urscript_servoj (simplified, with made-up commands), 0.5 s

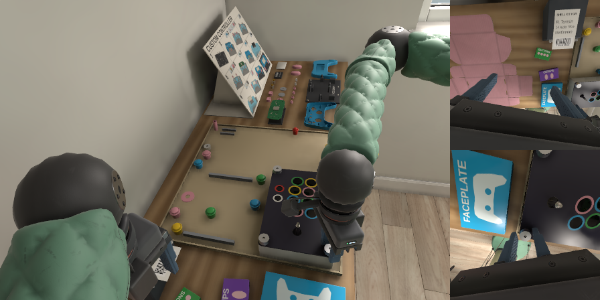R joints 88 22 -90 120 -93 90 57, 568 91 869, 0 0 -100, 65 -76 0, 31. L joints 106 62 -93 105 100 -98 43, 742 394 1043, 0 0 -100, 0 -100 0, 110. Torso joints 551. Base. Camera 514 461 1447, 46 -61 -65, -84 -52 -11
right: servoj([1.5282, 0.3873, -1.5637, 2.0864, -1.6190, 1.5789, 0.9882])
right: rq_move(184)
left: servoj([1.8518, 1.0795, -1.6281, 1.8273, 1.7415, -1.7173, 0.7570])
left: rq_move(0)
set_torso([0.551])
set_base([0.000, 0.000, 0.0000])

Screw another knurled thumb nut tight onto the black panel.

right: servoj([1.5443, 0.3845, -1.5760, 2.0840, -1.6084, 1.5690, -0.0777])
left: servoj([1.8530, 1.0791, -1.6275, 1.8267, 1.7424, -1.7187, 0.7568])
set_torso([0.550])
set_base([0.000, 0.000, 0.0001])
